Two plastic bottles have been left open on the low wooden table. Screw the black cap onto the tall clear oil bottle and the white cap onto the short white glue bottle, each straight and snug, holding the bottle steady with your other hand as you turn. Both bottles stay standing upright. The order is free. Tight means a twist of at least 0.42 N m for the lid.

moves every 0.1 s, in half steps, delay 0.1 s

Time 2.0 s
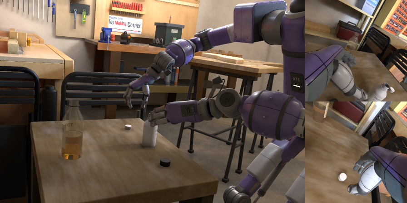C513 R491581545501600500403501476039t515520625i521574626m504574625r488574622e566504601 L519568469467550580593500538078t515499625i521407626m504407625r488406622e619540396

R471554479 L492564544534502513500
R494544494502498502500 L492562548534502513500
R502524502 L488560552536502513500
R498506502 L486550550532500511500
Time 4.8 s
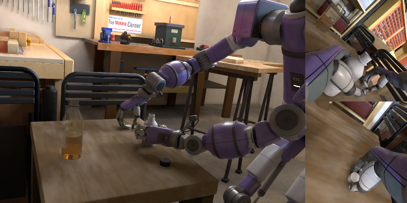C513 R486602541500600500404500473023t515526625i521565626m504562626r488562622e566528589 L507590509465511593594500535057t515490625i521417626m504419625r488418622e605554444

R502482500500496500500t502523494i499488497m500497498 Lt500496500i500505500m500505500r500505500
R500460500500492500500t502523494m500495498 Lt500496500i500505500m500505500r500505500
R498446494500480500500t502520494i499485495m500494497 Lt500496500i500505500m500505500r500505500
R498442488500470500500 Lt500495500i500505500m500505500r500505500
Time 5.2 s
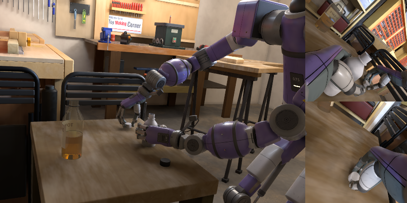C513 R486600541500600500404500471020t515529625i521565626m504562626r488557622e566525591 L507590509465511593594500535047t515486625i521422626m504425625r488425622e605554444

R497440480500464500500 Lt500495500i500506500m500505500r500505500
R497444474500464500500 Lt500495500i500506500m500505500r500505500
R495446468498464500500 Lt500495500i500506500m500505500r500505500
R495448466498466498500 Lt500495500i500506500m500505500r500505500
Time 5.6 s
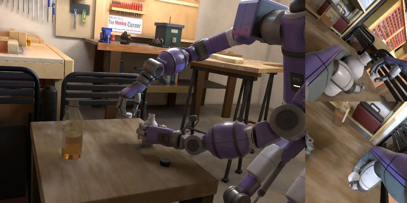C513 R486586537500600501415500448019t515529625i521564626m503562625r488556622e562515594 L507590509465511593594500535034t515480625i521430626m504432625r488432622e606554444

R495448464500464498500 Lt500495500i500501500m500505500r500505500
R493450464500464500500 Lt500494500i500499500m500505500r500505500
R495450464500464500500 Lt500499500m500505500r500505500
R497452462500464500500 Lm500505500r500501500
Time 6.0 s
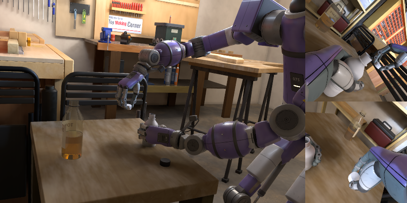C513 R485576530500600500431500428019t515529625i521564626m503562625r488556622e558513592 L507590509465511593594500535024t515475625i521433626m504439625r488438622e605554444

R499452460500464500500 Lm500505500
R503454460500464500500 Lm500505500r500499500
R509458458500464500500 Lm500505500
R518462457500466500500 Lt500494499i500503499m500501499r500501500
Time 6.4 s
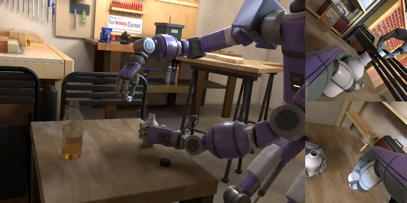C513 R485565521500600500452500412019t515529625i521564626m503562625r488556622e553514587 L507590509465511593594500535023t516476625i521432626m504445626r488438622e606554444

R529470459500466500500 Lt500487497i500507498m500502498r500502499
R539478459500464500500 Lt501480494i500510497m500503497r500503499
R545490466500464500500 Lt501481495i500509498m500505498r500503499
R551500470500464498500 Lt501484496m500505498r500503499
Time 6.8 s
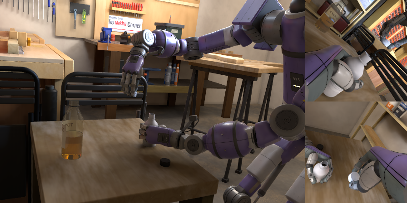C513 R489559513500600500473500404019t515529625i521564626m503562625r488556622e549516583 L507590509465511593593500535016t516472624i521435625m504445625r488439622e606554444

R557508474500464498500 Lt500487497m500505498r500504499
R557512476500464500500
R555518476500464500500
R551522478498466498500
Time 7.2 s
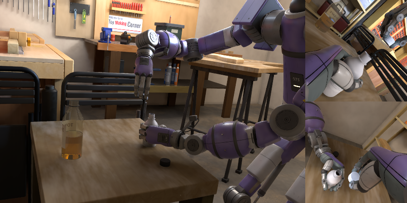C513 R502560506500600500503500400019t515529625i521564626m503562625r488556622e549517582 L507590509465511593593500535013t516470623i521437624m504447624r487440621e606554444

R539528485500472498500
R520530493500478500500
R508528496500486500500
R502524498500492500500
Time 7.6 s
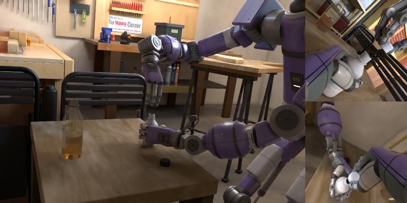C513 R510565503500600500524500403019t515529625i521564626m503562625r488556622e549521580 L507590509465511593593500535013t516470623i521437624m504447624r487440621e606554444

R500514500500498500500
R500506500
hold
hold
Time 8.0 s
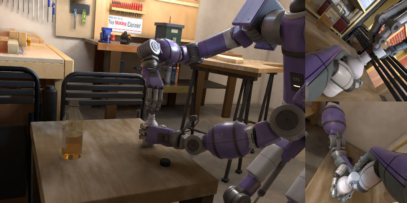C513 R510568503500600500527500404019t515529625i521564626m503562625r488556622e550522579 L507590509465511593593500535013t516470623i521437624m504447624r487440621e606554444

R496504498
R492508494
R492512494
R496512498
R500510502
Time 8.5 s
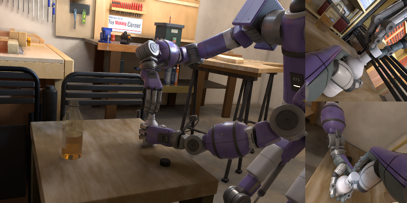C513 R509570502500600500527500404019t515529625i521564626m503562625r488556622e549523578 L507590509465511593593500535013t516470623i521437624m504447624r487440621e606554444

R500508502i499485495m501495499
R500508500
R500508500
R500506500
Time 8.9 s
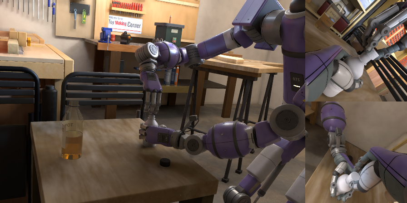C513 R509572502500600500527500404019t515529625i521564626m504562626r488556622e549524577 L507590509465511593593500535013t516470623i521437624m504447624r487440621e606554444

R500506500
hold
hold
hold
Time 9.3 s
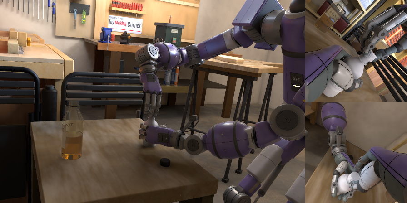C513 R509573502500600500527500404020t515529625i521564626m504562626r488556622e550524577 L507590509465511593593500535013t516470623i521437624m504447624r487440621e606554444

R500504500
R500506500
R500508500 Lt499486497i499508498m501503499r501503499
R500506500500504500500
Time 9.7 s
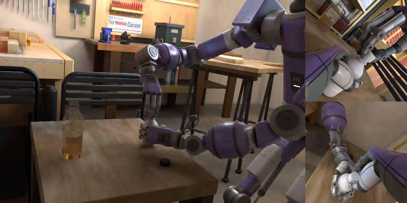C513 R509574502500600500527500404020t515529625i521564626m504562626r488556622e550525577 L507590509465511593593500535013t516470623i521437624m504447624r487440621e606554444

R500502500500522500500
R498502500500544500500e517486531
R498502502500566500500
R500502502500580500500
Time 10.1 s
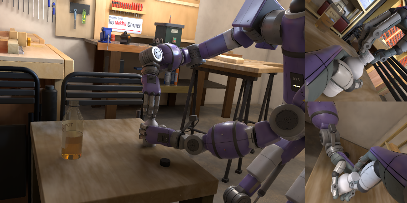C513 R509574502500600500505500400019t514529625i521564626m504562626r488556622e552524580 L507590509465511593594500535013t515470624i520437624m505447624r488440621e605554444

R500502500500586500500
R500502500500590500500
R500502500500590500500t504520494m500494497
R498502500500590500500
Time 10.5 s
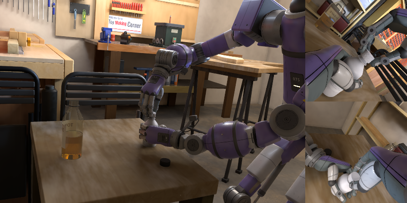C513 R509574502500600500446500416019t514529625i521564626m504562626r488556622e557521587 L507590509465511593594500535014t515470624i520437624m505447624r488440621e605554444

R498502500500590500500
R498502500500592502500
R498502500502590502500
R498502502502588500500
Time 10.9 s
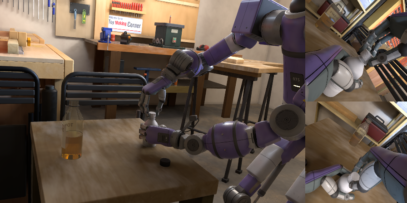C513 R509574502500600499409500459019t515528625i521564626m504561625r488556622e561532582 L507590509465511593594500535013t515470624i520437624m505447624r488440621e605554444

R498502502502578500500
R498500500502558500500t503516496i499489497m500497499
R500500500502532500500t501505499i500496499m500499500
Rt500499500i500501500m500501500r500501500
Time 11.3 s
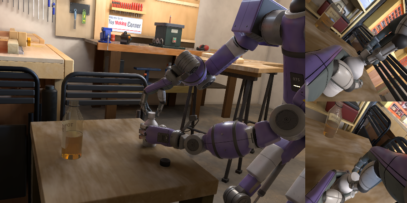C513 R509574502500600499401500515020t515528625i521564626m504562625r488556622e562545567 L507590509465511593594500535013t515470624i520437624m505447624r488441621e605554444

Rt500499500i500501500m500501500r500502500 Lt501485496
R498500500t500499500i500502500m500502500r500503500
Rt500499500i500503500m500503500r500503500
Rt501496500i500505500m500506500r500507500
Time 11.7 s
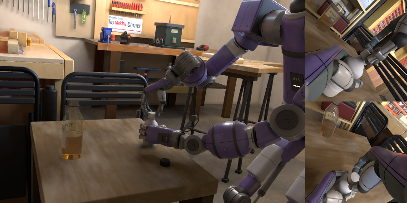C513 R509574502500600500401500517024t514525625i521566626m504563625r488559622e562545566 L507590509465511593594500535013t515470623i520437624m505447624r488441621e605554444

Rt501495499i500505500m500507500r500512500
Rt501496499i500503499
Rt500500499
hold
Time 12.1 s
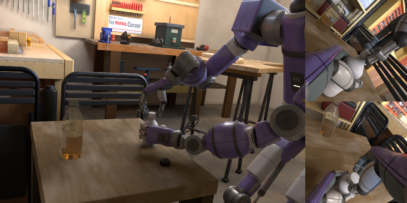C513 R509574502500600500401500517035t515521624i521571625m504570625r488570622e562545565 L507590509465511593594500535013t516470623i520437624m505447624r488441621e606554444

Rt500502500
R500500500500496500500
R500500500500474500500
R500502500500448500500
R500502500500420500500
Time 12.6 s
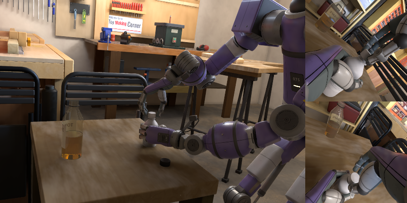C513 R509574502500600500400500504033t515523624i521571625m504571626r488571622e562544568 L507590509465511593594500535013t516470623i520437624m505447624r488441621e606554444

R502500500500400500500
R502498500498392500500
R502500500498390498500
R500498500498396498500e467420533
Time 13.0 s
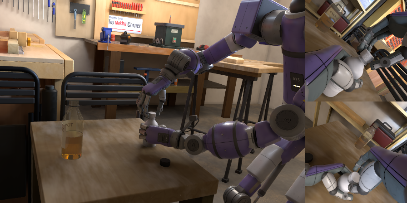C513 R509575502500600501422501438033t515523624i521571625m504571626r488571622e561530584 L507590509465511593593500535013t516470623i520437624m505447624r488441621e606554444

R498498502498404500500
R496498504498408500500
R498498500498408500500
R500498498498412500500t500504500i500497500m500495500r500495500
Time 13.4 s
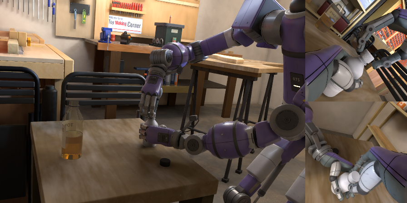C513 R509575503500600501480501402033t515523624i521571625m504571626r488571622e555519587 L507590509465511593593500535013t516470623i520437624m505447624r488441621e606554444

R500498498498426500500i500496500
R500500500500450500500t500504500m500494500r500495500
R500500500500476500500t500504500i500496500m500494500r500494500
Rt500504500i500496500m500494500r500495500
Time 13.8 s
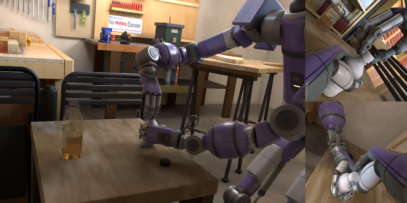C513 R509574502500600500526500404025t515527624i521567625m504565626r488566622e549522579 L507590509465511593593500535013t516470623i520437624m505447624r488441621e606554444

R500500500t500501500i500496500m500494499r500494500
R500500500500508500500t500505499i499498500m501498499r500497500
R500502500500528500500t501512496i499495498m501497498
R500502502502552500500t501520494i499492497m501496497
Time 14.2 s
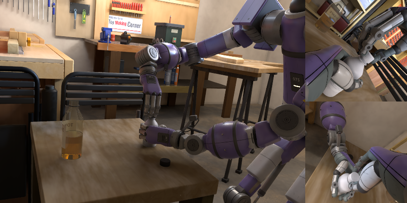C513 R509574502500600500523500403022t515527624i521565626m504563626r488560622e549522578 L507590509465511593594500535013t516470623i520437624m505447624r488441621e606554444

R500500502502572500500t502518494
R500500500500584500500t502517495i500490497m500493497r500499500
R500502500498588500500
R500502500500590500500
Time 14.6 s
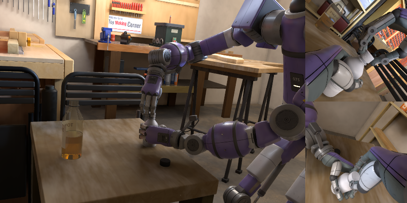C513 R509575502500600501478501402020t515530624i521566625m504564625r488560622e554519586 L507590509465511593594500535013t516470623i520437624m505447624r488441621e605554444

R500502498500588500500
R498500498498590500500
R498500500498592500500
R498502500500590500500
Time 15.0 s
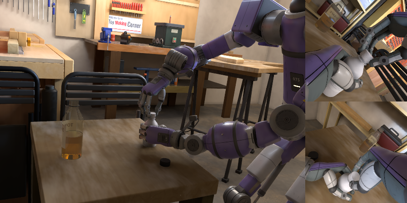C513 R509575502501600500419500441020t515530624i522566625m504563625r488559622e558524587 L507590509465511593594500535013t516470623i520437624m505447624r488441621e606554444

R498502500502592500500
R498502500502584500500
R498502500502570500500
R498500500502552500500t501510498i499494499m500496499
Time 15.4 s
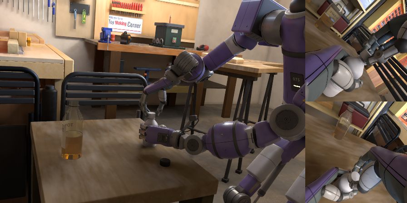C513 R509575502500600499400500500019t515530624i522565625m504563625r488559622e560539574 L507590509465511593594500535013t516469623i520437624m505447624r488441621e605554444

R498500500502528500500t500502500i500499500m500499500
Rt500499500i500501500m500501500r500501500 Lt500487497i501508498r500503499
Rt501499500i500502500m500502500r500502500
Rt501499500i500503500m500502500r500503500
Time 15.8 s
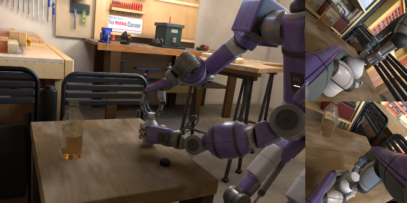C513 R509575502500600500402500518023t514527624i522566625m504564625r488559622e560544567 L507590509465511593594500535013t516470623i521437624m505447624r488441621e605554444

Rt501499500i500503500m500503500r500503500
Rt501498500i500503500m500504500r500504500 Li499506499
Rt501498499i500501500
hold
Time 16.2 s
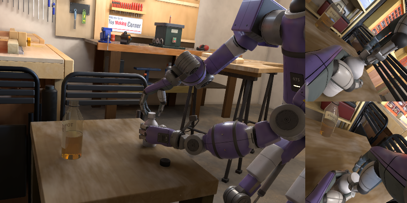C513 R509575502500600500402500518029t515525624i522570625m503568625r488563622e560544567 L507590509465511593594500535013t516470623i521437624m505447624r488441621e605554444

Rm500502500r500502500
Rr500507500
Rt500499501i499501500
R500498500500492500500
R500500500500472500500
